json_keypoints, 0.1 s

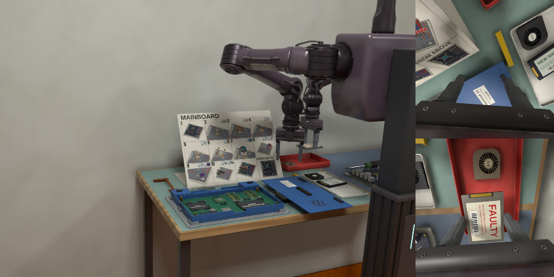R 518 -89 98, 0 -1 -100, 100 3 0, 69. L 338 139 102, 0 0 -100, -58 -81 0, 76. Base. Camera -1035 1050 570, 90 -37 -24, -37 -93 2
{"right": {"points": [517.9, -87.8, 217.9, 473.3, -89.9, 98.0, 562.2, -87.4, 97.8]}, "left": {"points": [337.7, 139.2, 221.6, 309.9, 99.7, 101.8, 365.4, 177.6, 101.4]}, "base": [0.0, 0.0, 0.000]}

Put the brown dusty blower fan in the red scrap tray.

{"right": {"points": [529.4, -86.5, 202.0, 489.9, -87.7, 82.0, 568.9, -85.0, 82.0]}, "left": {"points": [338.8, 138.3, 221.0, 310.3, 98.9, 101.3, 365.4, 177.1, 100.7]}, "base": [0.1, -0.1, 0.000]}
